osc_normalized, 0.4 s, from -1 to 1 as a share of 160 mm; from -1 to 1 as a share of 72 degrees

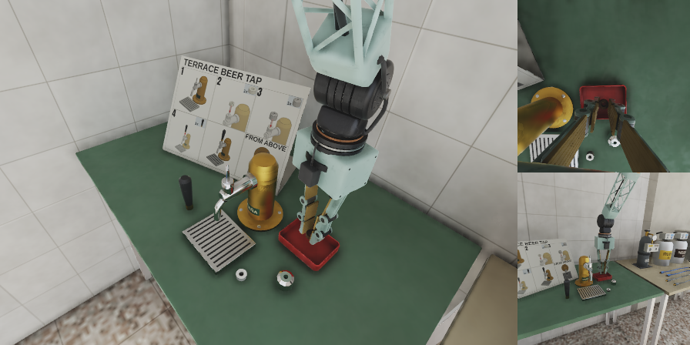R 902 133 62, 0 0 -100, -14 -99 0, 22. Camera 537 -63 558, 53 55 -65, 75 -66 4

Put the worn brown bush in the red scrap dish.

[-0.007, -0.001, -0.138, 0.000, 0.000, 0.000, 0.79]
